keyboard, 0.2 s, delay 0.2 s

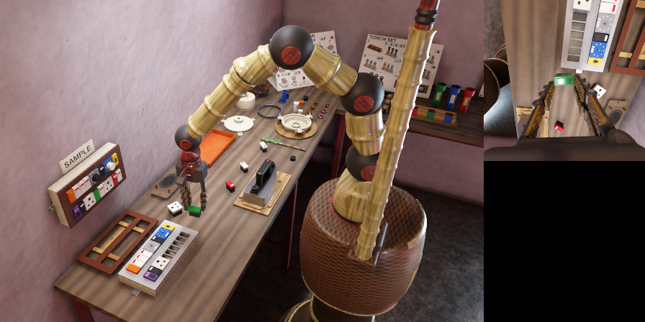R -163 964 1026, 0 100 1, -96 0 28, 43. Base. Camera 1122, 0 61 80, 100 0 0

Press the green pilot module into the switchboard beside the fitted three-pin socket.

> a30 f16 s44 e3 x10
